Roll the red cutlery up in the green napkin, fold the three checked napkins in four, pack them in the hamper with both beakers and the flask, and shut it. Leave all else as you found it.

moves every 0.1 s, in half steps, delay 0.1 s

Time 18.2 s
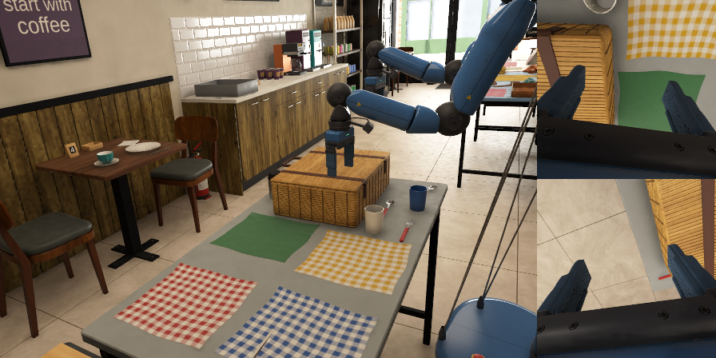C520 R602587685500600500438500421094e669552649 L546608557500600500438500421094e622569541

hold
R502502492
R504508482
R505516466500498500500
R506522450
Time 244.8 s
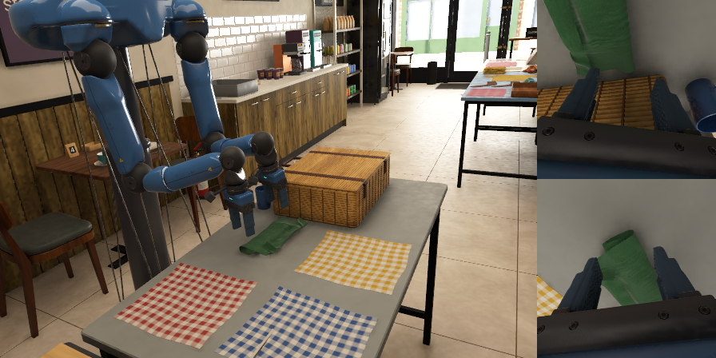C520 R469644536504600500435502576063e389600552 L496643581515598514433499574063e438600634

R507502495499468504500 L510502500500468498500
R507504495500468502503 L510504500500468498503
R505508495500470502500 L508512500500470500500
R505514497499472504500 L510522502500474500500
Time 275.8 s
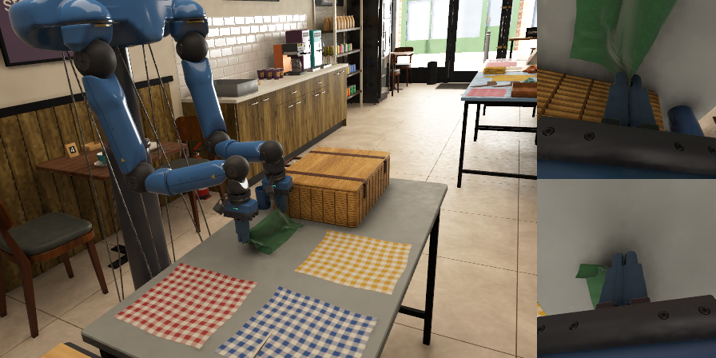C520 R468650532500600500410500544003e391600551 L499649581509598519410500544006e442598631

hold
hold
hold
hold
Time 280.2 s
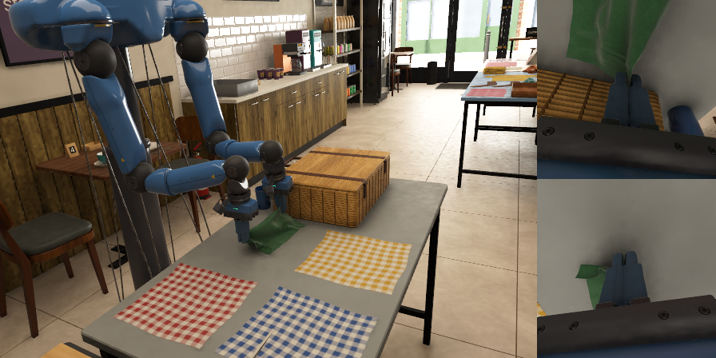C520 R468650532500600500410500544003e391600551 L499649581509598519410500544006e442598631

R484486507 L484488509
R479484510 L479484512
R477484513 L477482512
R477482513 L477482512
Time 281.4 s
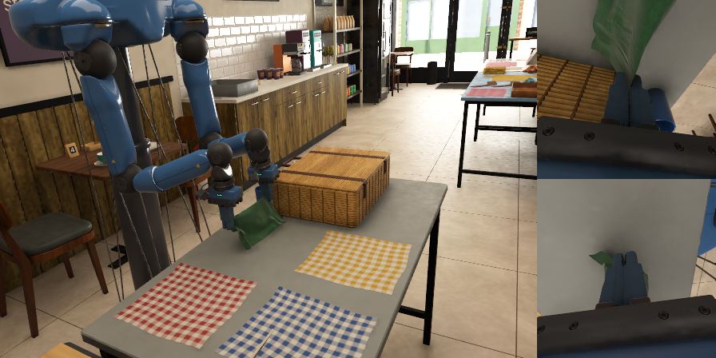C520 R456641539500600500410500544003e380602554 L487640588510598519410500544006e434601639

hold
hold
hold
hold
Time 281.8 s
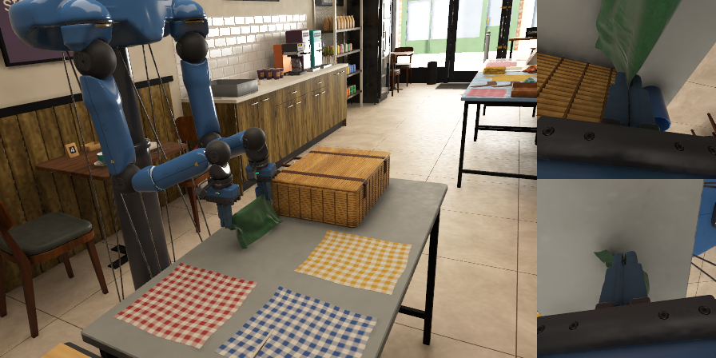C520 R455640540500600500410500544003e379602555 L486640588509598519410500544006e433601639

hold
hold
hold
hold
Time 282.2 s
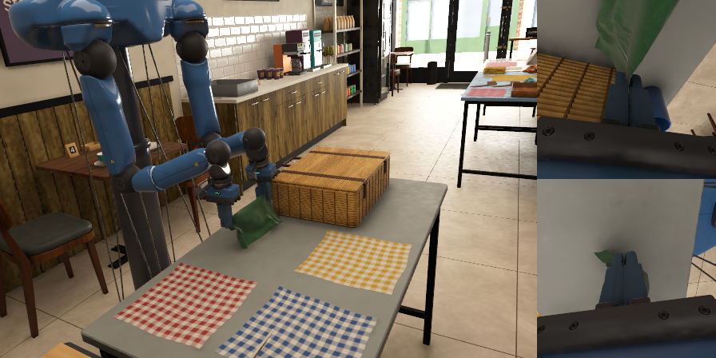C520 R455640539500600500410500544003e379602555 L486640588509598519410500544006e433601639

hold
hold
hold
L500500500498500500500
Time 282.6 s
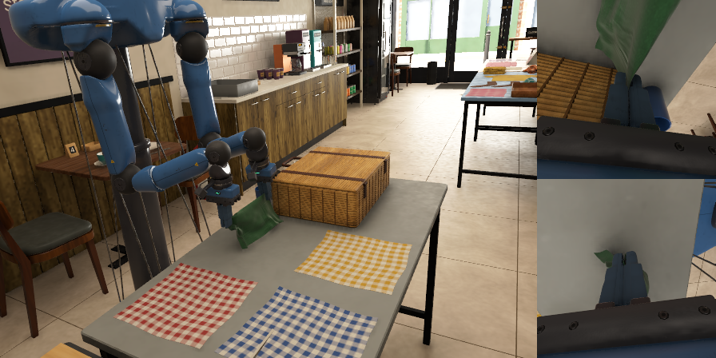C520 R455640539500600500410500544003e379602555 L486640588509598519410500544006e433601639

hold
hold
hold
hold
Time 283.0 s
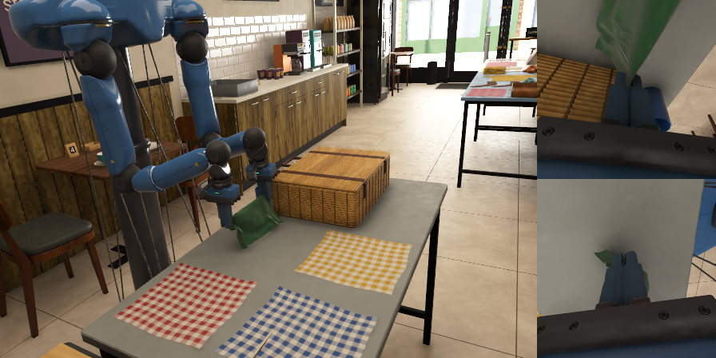C520 R455640539500600500410500544003e379602555 L486640588510598518410501544006e433601640

R500496500 L500496500
R500488500e500488500 L500488500e500488500
R500474500e500474500 L500474500e500474500
R498468500e500466500 L500468500e500466500
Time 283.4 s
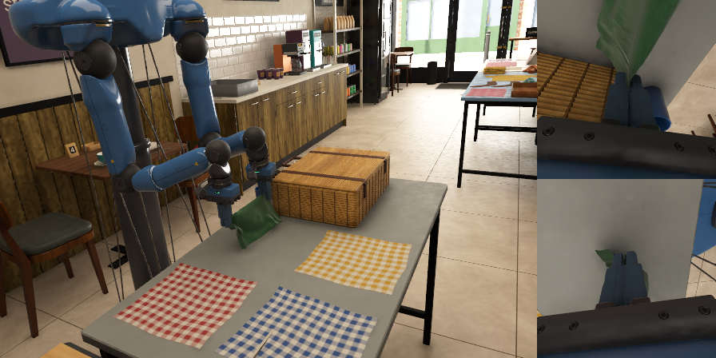C520 R455638539500600500410500544003e380599555 L486638588510598518410501544006e433598640

R498472500e498472500 L498472502e500472500
R500486502e500484500 L498486502e500484500
L500496500
hold
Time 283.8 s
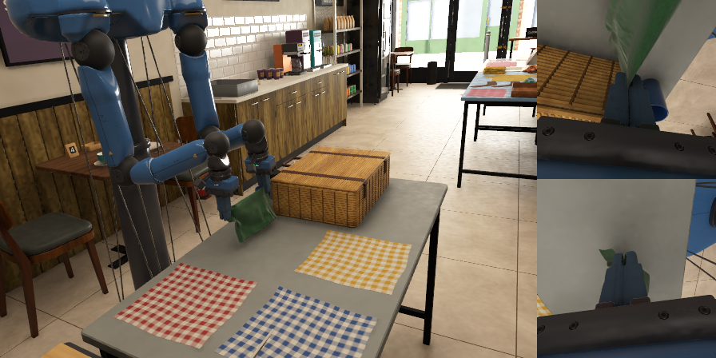C520 R455634540500600500410500544003e379595555 L485633588510598518410501544006e433594640

hold
hold
hold
R498498500
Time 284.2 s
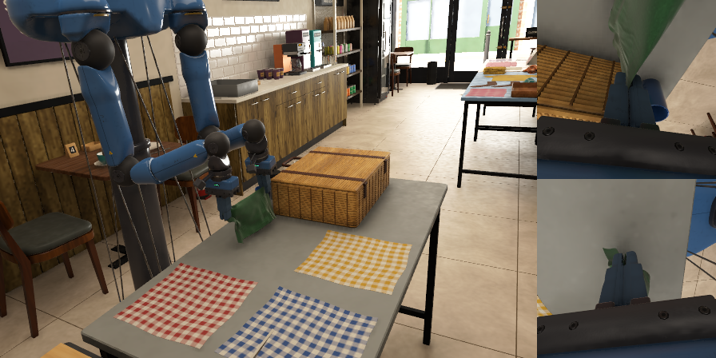C520 R455634540500600500410500544003e379595555 L486633588510598518410501544006e433594640

hold
hold
hold
hold
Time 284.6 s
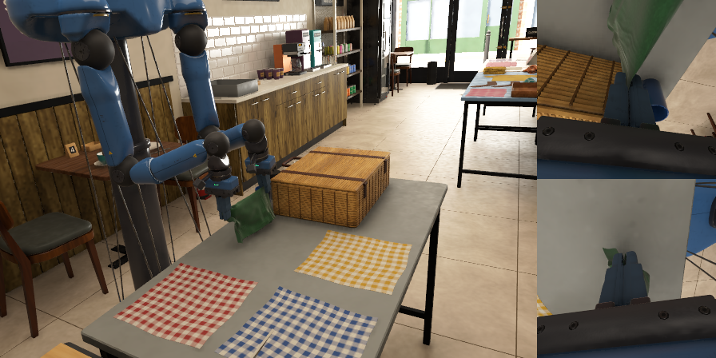C520 R455634540500600500410500544003e379595555 L486633588510598518410501544006e433594640

hold
hold
hold
hold
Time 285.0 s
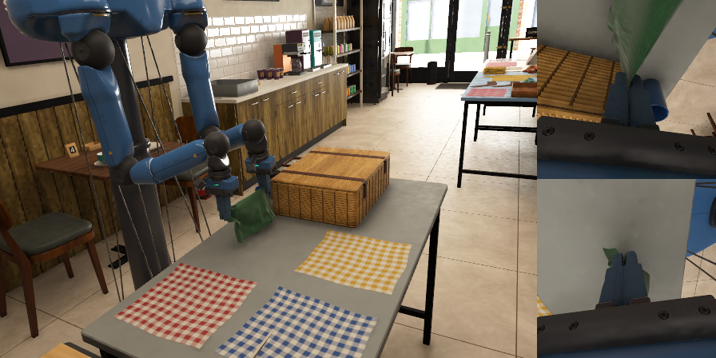C520 R455634540500600500410500544003e379595555 L486633588510598518410501544006e433594640

hold
hold
hold
hold
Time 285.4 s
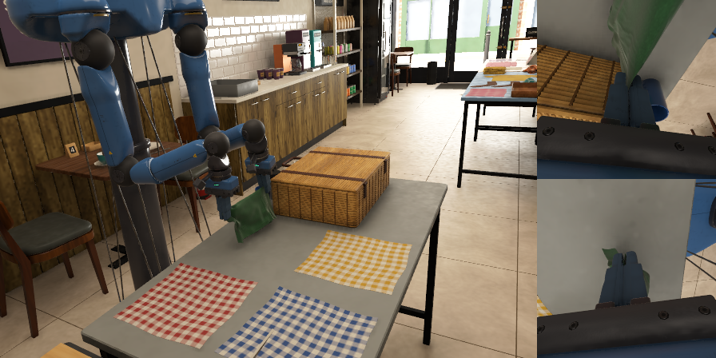C520 R455634540500600500410500544003e379595555 L486633588510598518410501544006e433594640

hold
hold
hold
hold
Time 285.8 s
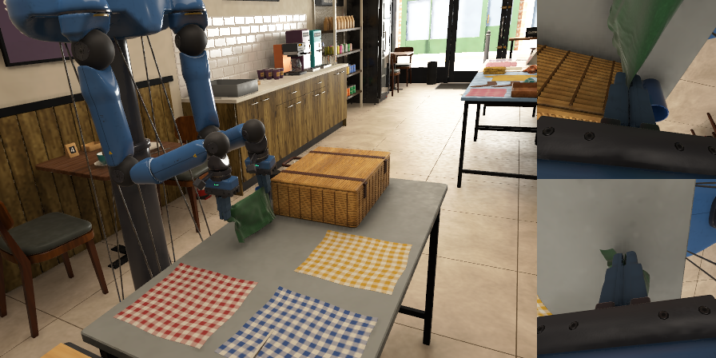C520 R455634540500600500410500544003e379595555 L486633588510598518410501544006e433594640

hold
hold
hold
hold
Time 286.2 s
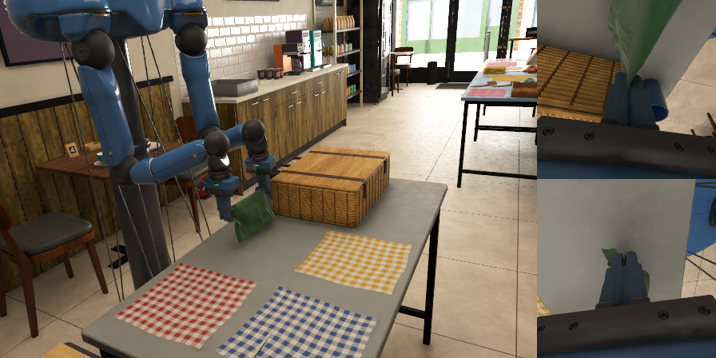C520 R455634540500600500410500544003e379595555 L486633588510598518410501544006e433594640

hold
hold
hold
R491498504498500498500 L491500506498500498500
